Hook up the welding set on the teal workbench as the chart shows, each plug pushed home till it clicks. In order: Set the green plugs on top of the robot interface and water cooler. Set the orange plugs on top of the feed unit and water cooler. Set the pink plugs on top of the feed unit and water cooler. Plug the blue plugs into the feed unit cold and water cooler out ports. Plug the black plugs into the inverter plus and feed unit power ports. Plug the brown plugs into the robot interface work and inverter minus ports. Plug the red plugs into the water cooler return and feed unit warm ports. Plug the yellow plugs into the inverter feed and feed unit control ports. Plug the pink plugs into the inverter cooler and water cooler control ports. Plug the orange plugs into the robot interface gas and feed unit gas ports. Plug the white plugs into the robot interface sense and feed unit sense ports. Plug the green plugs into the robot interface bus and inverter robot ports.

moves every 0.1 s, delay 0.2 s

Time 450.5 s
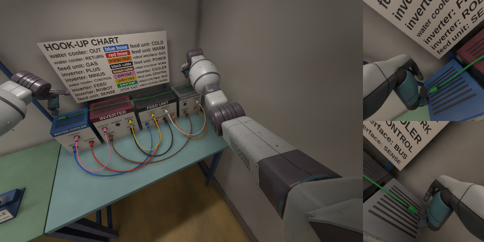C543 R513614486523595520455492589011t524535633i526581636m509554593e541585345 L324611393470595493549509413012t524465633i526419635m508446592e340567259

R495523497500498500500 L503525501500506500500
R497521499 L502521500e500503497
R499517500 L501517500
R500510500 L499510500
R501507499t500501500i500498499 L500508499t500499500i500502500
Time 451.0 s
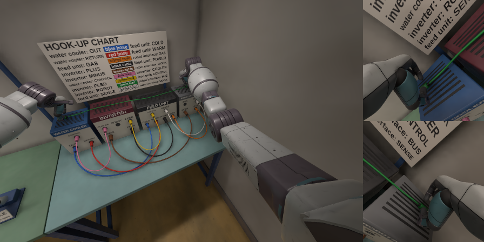C543 R510626483523595521453492588011t524535633i526581636m509554593e541591343 L327623393469595496540509409012t524465633i526419635m508446592e340571256

R500505500t500504500i501494500 L500504500t500496500i500505500
L500502500
R500501500i501495500 Lt500497500i501505500
Ri500495500 Lt500498500i501505500
R500501500t500501500i500498500 L500501500t500498500i501505500
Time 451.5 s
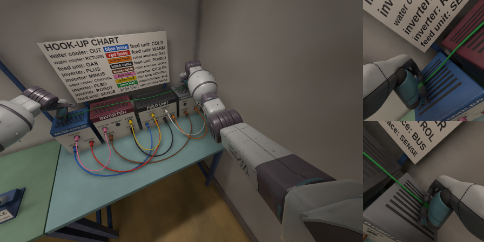C543 R510629484523595521453492588006t524538633i527577636m509554593e540591342 L326626394469595496540509409007t524462634i526423635m508446592e340572257

Rt500501499i500497498m500500499 Lt500501499i500501499
Rt501510495i502490494m500500497 Lt501494496i501507496m500500498
R500501500t502517491i503484490m500499496 Lt502485492i503513492m500501496
Rt502518491i503483490m500500496 Lt503480490i504518490
Rt503519491i504481490m500500496 Lm500500496
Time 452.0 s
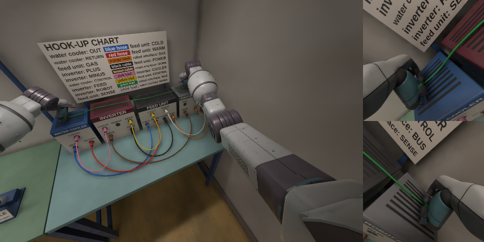C543 R510629484523595521453492588003t524540632i527572634m509554592e540591342 L326627394469595496540509409003t524461633i527428635m508446592e340572257

Rm500500496 Lt503480491i504519489m500500496
Rt504518492m500500496 Lm500500496
Rm500500496 Lm500500496
Li504520488m500500496
R500500500t504519491m500500496 L500499500
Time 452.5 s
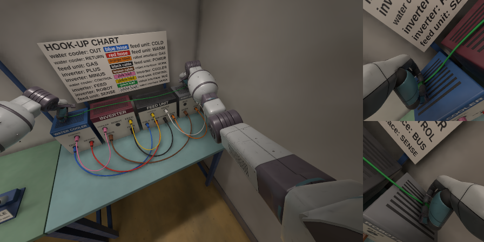C543 R510629483523595521453492588001t523542632i527572635m509554585e540592342 L326627394469595496540509409001t524459632i527428635m508446585e340572257

R500494500 L500495500m500499497
R500486500 L500489500
R501474498i504481488m500502498 L502481498500501500500
R503469492500499500500 L505476493m500499499
R511475476 L514479477
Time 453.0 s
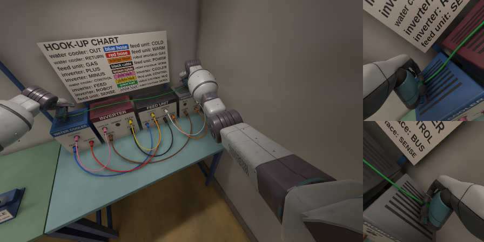C543 R510627483523595521453492588001t523542632i527572635m509554580e541591342 L326624393469595496540509409001t524459633i528428636m509445580e340571256

R519485460500499500500e534538482 L523486461500501500500
R524494451e542543477 L528492452499502500500
R524493450499499500500 L530491451
R523496450498497500500 L530494452499502499500e488485463
R521501451498496499500 L531500454498504499500e490485465
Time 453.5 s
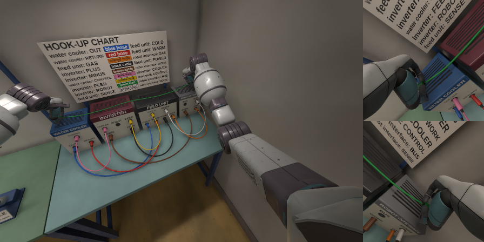C543 R516615468523595523451491587001t524542632i528572635m509556578e553604335 L335616379469595497537510408002t524458633i528428636m508444579e334567243

R518505453498491498500 L536505461498509499500e493488470
R515507457497486497500 L541507469497514500500
R511513462497483496500 L544512478496517500500
R506517469497481496500 L543515487497519500500
R503518476497481496500 L540517494497519500500
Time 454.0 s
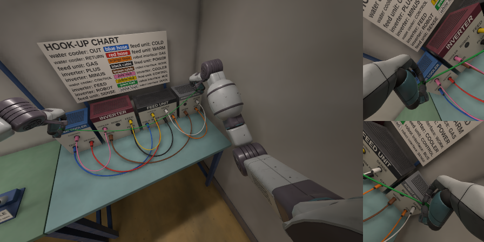C543 R526615443522594525439493579001t524542632i528572635m509556578e570620321 L354615357468595500524509403002t524458633i528428636m508444579e330560226

R501517480497481496500 L537518498497519499500
R498516485497481496500 L534517503497519499500
R497515490497481496500 L531515507497519500500
R496514495497481497500 L528514510497519500500
R495513498498481497500 L525513513498519500500e503504514
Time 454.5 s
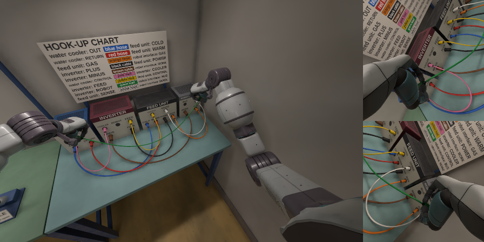C543 R527624429520593530415501553001t524542632i528572635m509556578e582624314 L375623354468594507489504401002t524458633i528428636m508444579e330562225

R494512500498481496500 L521511514498519500500
R494510501498481496500 L520509514498519500500
R494510502498481497500 L519511513498519500500
R494510502498481497500t505518492e494492511 L519510514498519500500
R494510502498482496500 L518510515498518500500
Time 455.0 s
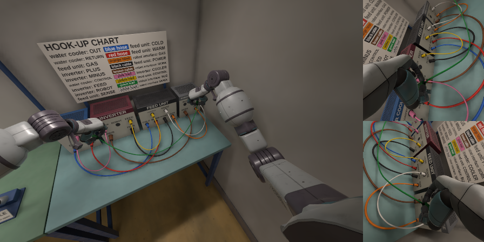C543 R524630428516593533402510520001t524542632i528572635m509556578e584620317 L388630361469594514455499411002t524458633i528428636m508444579e332566234

R493511503498482496500 L517511515497518500500
R493512505498481496500 L516513516497519500500
R491515506498481496500 L515516517498519500500
R489519510498481496500 L512520520498518500500
R486522514498482496500 L508523524498517500500
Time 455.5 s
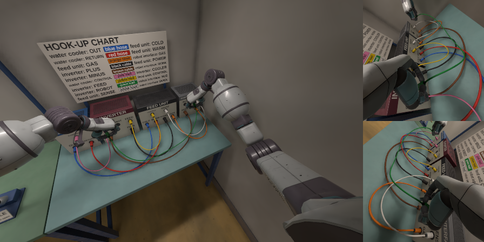C543 R520636430511593535403517484002t525541632i528572635m509556578e581614324 L398636369474595520427494432002t524458633i528428636m508444579e335570245

R486522520499487497500 L502522529498514500500
R486522522500492498500 L497519531499509500500e515509528
R489516521500496499500 L495512528500504500500e512505523
R492510517 L494507522
R495506512 L495504514
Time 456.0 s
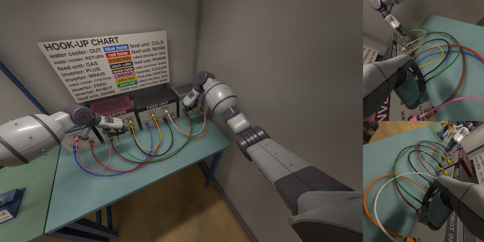C543 R514648438506594535412522458002t525541632i528572635m509556578e570605333 L401647383480595523411492455002t524458633i528428636m508444579e343576260

R497504508 L496501510
R499501504 L497500506t503481492i503520487
hold
hold
R500500500
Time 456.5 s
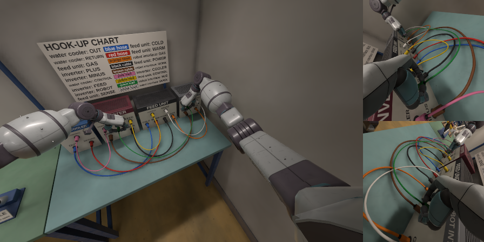C543 R511652445506594535413522457002t525541632i528572635m509556578e563600337 L399650391480595523411492455002t524458633i528428636m508444579e346577266

hold
hold
hold
L500499500
hold
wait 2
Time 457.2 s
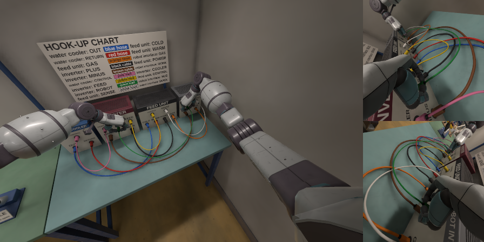C543 R511652444506593535412522457002t525541632i528572635m509556578e563601337 L399649391480595523411492455002t525458633i528428636m508444579e346577266

R499498503 L499499503
R497497506 L498499506
R497497507 L498499507
R497500505 L498500505
R498500504 L498500504
R498499504 L498499504
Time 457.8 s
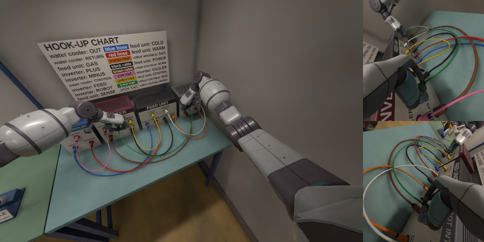C543 R510651446506594535413522457002t525541632i528572635m509556578e561598339 L398649393480595523411492455002t525458633i528428636m508444579e347577267

R498499504 L498500504
R497499504 L498500505
hold
R498500503
hold
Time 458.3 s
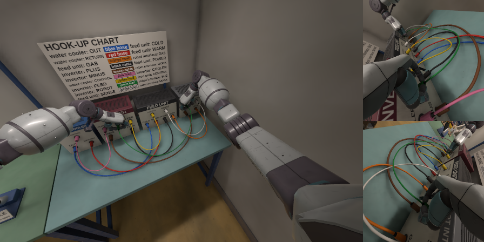C543 R509651448506594535412522457002t525541632i528572635m509556578e558596340 L397649395480595523411492455002t525459633i528428636m508444579e348578269

hold
hold
R498499504 L499500504
R497499506 L498500506
R496500507 L497500507
